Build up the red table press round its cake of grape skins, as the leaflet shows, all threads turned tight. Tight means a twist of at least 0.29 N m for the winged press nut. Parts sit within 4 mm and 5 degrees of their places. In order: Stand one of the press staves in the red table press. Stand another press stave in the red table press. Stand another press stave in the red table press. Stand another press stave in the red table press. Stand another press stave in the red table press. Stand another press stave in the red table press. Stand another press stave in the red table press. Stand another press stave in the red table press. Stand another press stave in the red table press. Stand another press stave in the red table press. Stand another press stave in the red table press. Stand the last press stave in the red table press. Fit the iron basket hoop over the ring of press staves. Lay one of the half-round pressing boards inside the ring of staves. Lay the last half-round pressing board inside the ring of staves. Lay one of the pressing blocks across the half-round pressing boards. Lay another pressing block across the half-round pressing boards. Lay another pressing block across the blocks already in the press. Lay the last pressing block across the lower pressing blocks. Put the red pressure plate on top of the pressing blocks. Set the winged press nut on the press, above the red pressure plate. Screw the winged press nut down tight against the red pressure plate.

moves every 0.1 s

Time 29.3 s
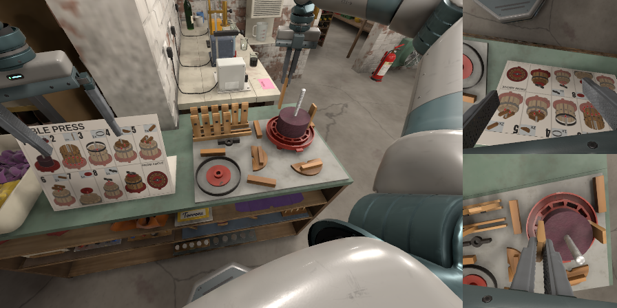C550 R556583415499600500599501490011e608521347 L416571321500600500410500457128e356516262

R561476507500452500500
R561481506500452499500
R556498506500456499500
R548519505500462499500
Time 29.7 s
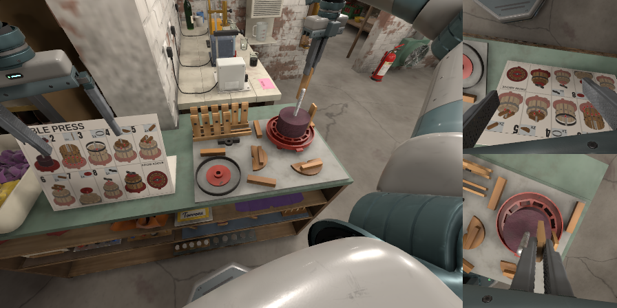C550 R576577417499600500590501543011e615523342 L416571321500600500410500457128e356516262

R533540503500474499500
R518553501500485500500
R507557499501493500500e508520499
R502554498e505516500
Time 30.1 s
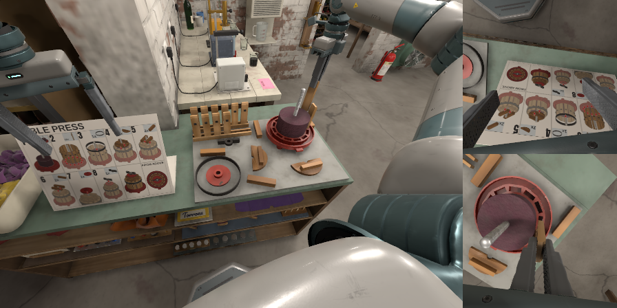C550 R585593418500600499578500563011e620531341 L416571321500600500410500457128e356516262

R500542498
R499529498
R499515498
hold
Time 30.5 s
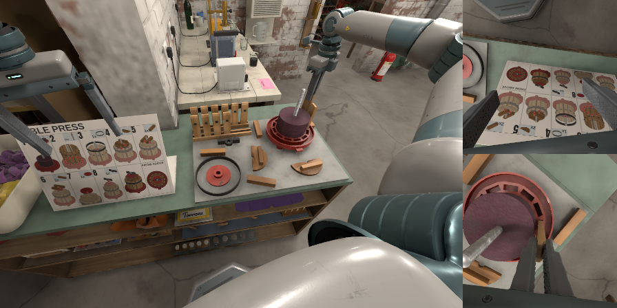C550 R585605418500600500577500564011e621534341 L416571321500600500410500457128e356516262

R500500499
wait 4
R499499498
R499500498
R499502498
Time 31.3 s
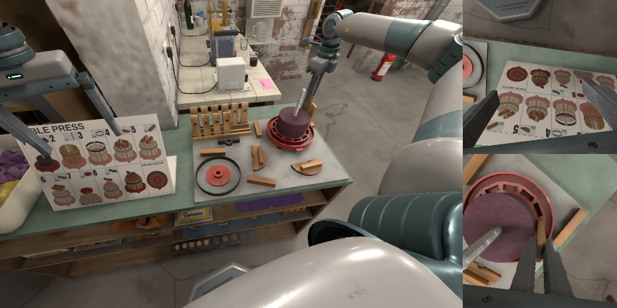C550 R585606418500600500577500564011e621534341 L416571321500600500410500457128e356516262

R500504498
R500505498
R500505498
R500505498
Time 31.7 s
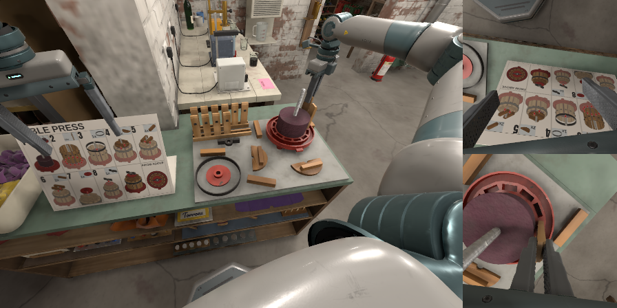C550 R585608418500600500577500564011e621535340 L416571321500600500410500457128e356516262

R499504498
R499505499
R499504499
R499505499
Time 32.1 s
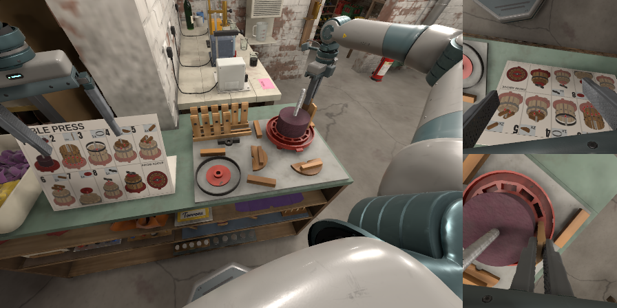C550 R585610418500600500577500564011e621536341 L416571321500600500410500457128e356516262

R499504499
R499505499
R500505499
R500505498
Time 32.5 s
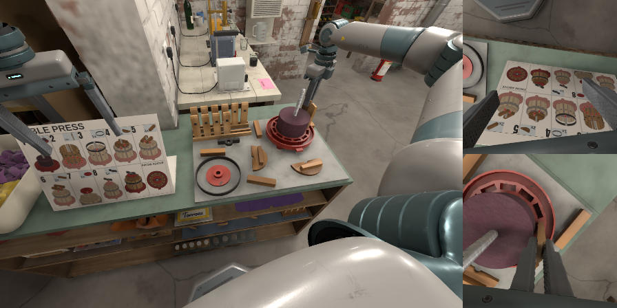C550 R585612418500600500577500564011e621537341 L416571321500600500410500457128e356516262

R500503498
hold
hold
R499500499
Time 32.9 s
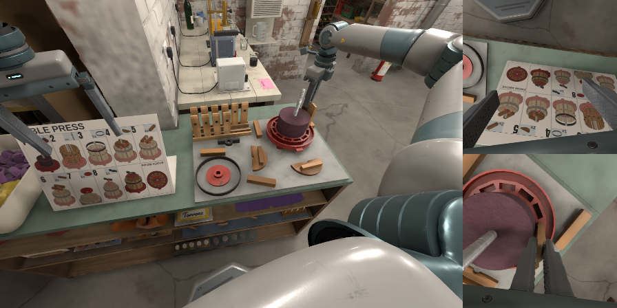C550 R585613418500600500577500564011e621537341 L416571321500600500410500457128e356516262

hold
R499500499500500500522
hold
hold
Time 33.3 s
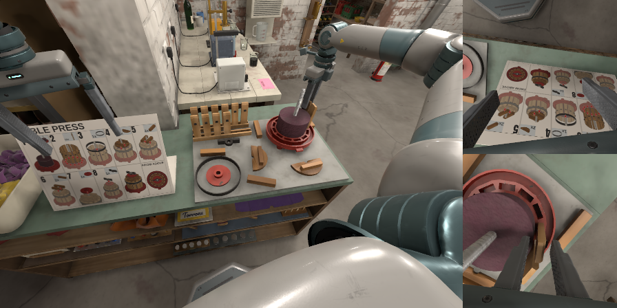C550 R585613418500600500577500564033e621537341 L416571321500600500410500457128e356516262

hold
R500491498
R500479498
R495465499500503500500
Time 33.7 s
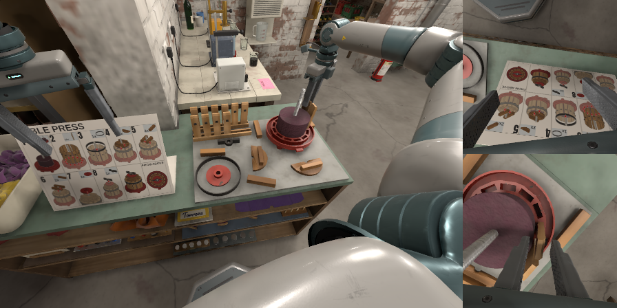C550 R585610418500600500577500563033e621537341 L416571321500600500410500457128e356516262

R488455499500508500500
R473458501500517500500
R457471502500527500500e474481517
R444486503500536499500e466482522
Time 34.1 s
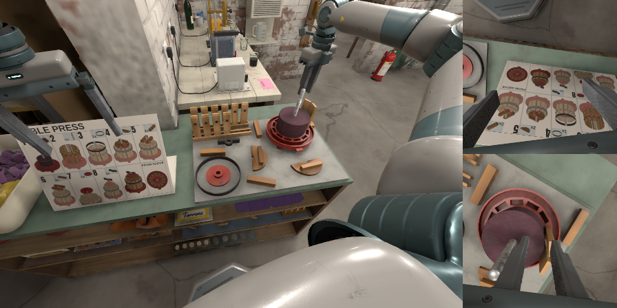C550 R575598419500600500589500545033e617532343 L416571321500600500410500457128e356516262

R437498503499540499500e462486523
R434503502500542500500e460489524
R434506500500543500500e459492523
R434506497500544500500e459492521
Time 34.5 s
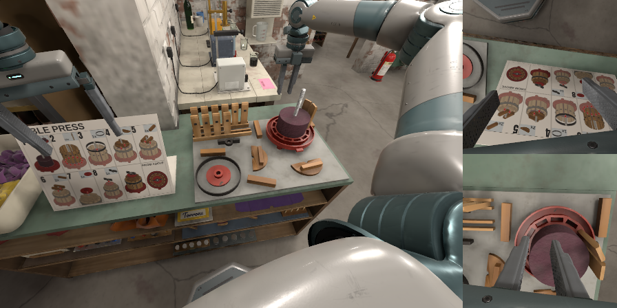C550 R553599420501600500600499498033e605527350 L416571321500600500410500457128e356516262

R434506494500544501500e458492520
R434507491500544501500
R435506489501544500500
R435506486501544500500
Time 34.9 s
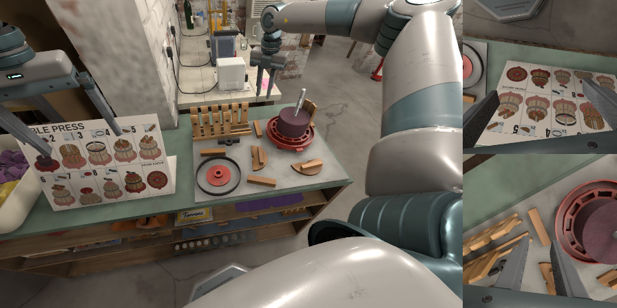C550 R532602418500600500586500449033e592524356 L416571321500600500410500457128e356516262

R436506482501544500500
R437507479500544501500
R438507477500543501500e456491510
R441507477500541501500
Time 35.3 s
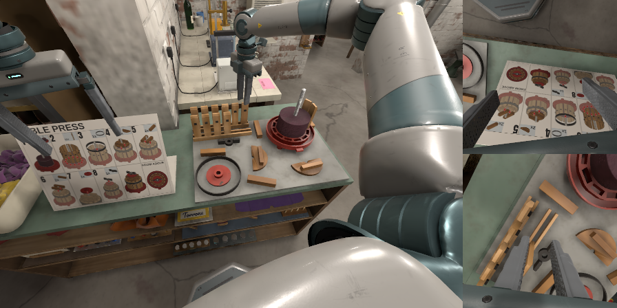C550 R510604412500600500551500414033e579521360 L416571321500600500410500457128e357516262

R446507478500538500500
R457508482500531500500
R471510487500521500500
R484508492500512500500
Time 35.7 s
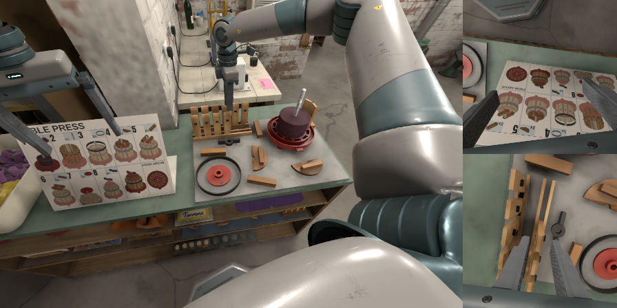C550 R497608406501600500520500402033e568519362 L416571321500600500410500457128e357516262

R493505496500506501500
hold
hold
hold
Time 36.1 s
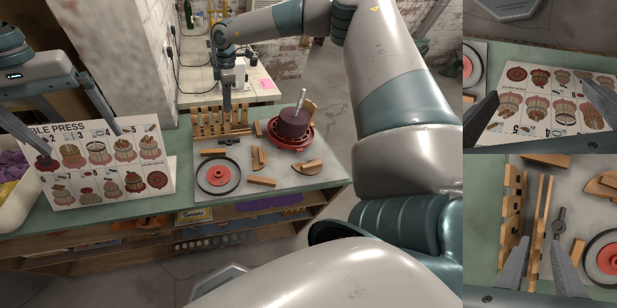C550 R495609406500600500516500401033e566519362 L416571320500600500410500457128e357516262

R500504499
R500510499500499500500
R501519499500498500500
R501525499
